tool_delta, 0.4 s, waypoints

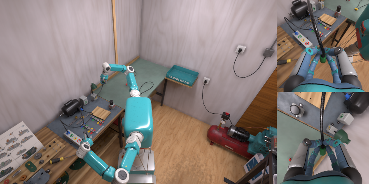R -346 1067 1373, -26 97 -1, -68 -18 71, 14, tips 0 -10 121, 9 0 122, 0 17 124, -18 0 123. L -345 1088 688, -13 60 79, 63 -57 53, 13, tips 0 10 121, 7 0 119, 0 -17 123, -18 0 124. Base. Camera 2226, 2 65 76, 100 -4 0

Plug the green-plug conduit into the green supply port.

R500500500500500500486t500521486i472500477m500463473r536500474 L500500500500500500487t500480486i476500481m500536474r538500472 B506502483
